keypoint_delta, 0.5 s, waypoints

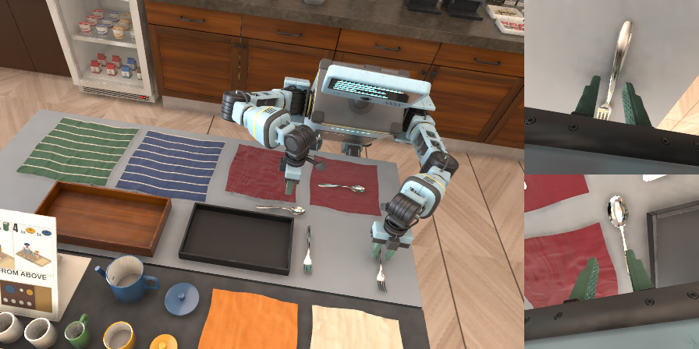R 170 905 803, 0 100 0, -13 0 -99, 38. L 466 980 600, -2 99 -13, 99 0 -15, 32. Base. Camera 1010, 6 73 68, 100 -9 0

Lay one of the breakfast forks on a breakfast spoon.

R500500500 L498513500503500500503501499 B500500500
